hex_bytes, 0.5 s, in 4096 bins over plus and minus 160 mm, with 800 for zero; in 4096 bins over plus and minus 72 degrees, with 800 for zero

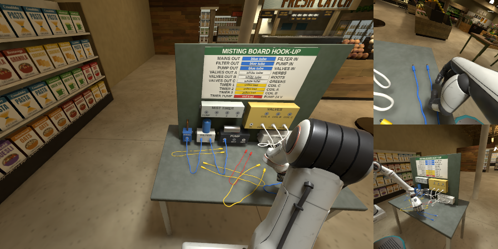R 578 730 420, 19 95 24, 84 -3 -54, 11, tips 24 44 154, 25 90 156, 9 62 105, -14 57 94, -30 55 85. Base. Camera 1584, 0 59 81, 100 0 0

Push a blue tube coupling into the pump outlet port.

C4CA62AC171E8D4AAFEBC800800800800800800800800800800800800800800800800800800
